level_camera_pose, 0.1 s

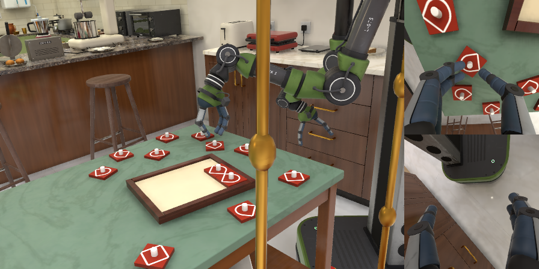R 490 682 1607, 26 90 -35, -96 28 -1, 126, tips 0 -75 146, 12 74 147, -12 74 147. L 7 424 1104, 0 100 0, -86 0 -51, 24, tips 0 21 145, 12 -20 147, -12 -20 147. Base. Camera 1293, -3 36 93, 100 7 0
R622671652526590465404528499126t500500500i500500500m500500500 L502606526500600500414500449024t500500500i500500500m500500500 B500500500

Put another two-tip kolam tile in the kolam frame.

L502609528500600500414500449024t500501500
